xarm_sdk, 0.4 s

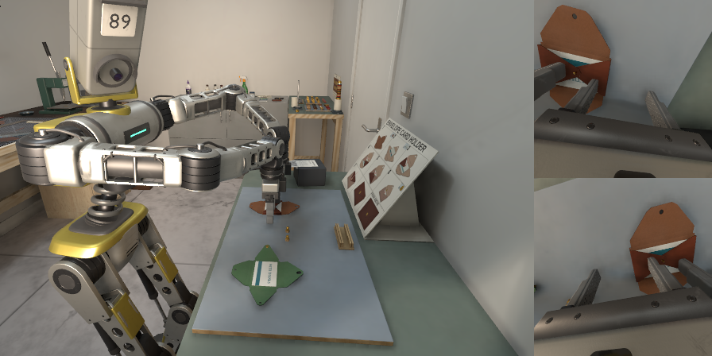R 446 114 31, 0 1 -100, -10 99 1, 80. L 447 254 29, 0 -1 -100, -10 99 -1, 80. Base. Camera 581 -729 494, -16 91 -38, 98 17 0
right.set_servo_cartesian([446.3, 113.7, 30.5, 179.5, 0.0, -174.1])
right.set_gripper_position(618)
left.set_servo_cartesian([446.7, 253.5, 28.5, -179.3, 0.2, -174.2])
left.set_gripper_position(617)
base.move(0.0, 0.0, 0.0)

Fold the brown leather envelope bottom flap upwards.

right.set_servo_cartesian([407.2, 114.6, 43.6, 179.9, -0.1, -174.1])
right.set_gripper_position(619)
left.set_servo_cartesian([447.1, 254.4, 24.6, -179.9, 0.1, -174.0])
left.set_gripper_position(619)
base.move(-0.2, 0.1, 0.0)
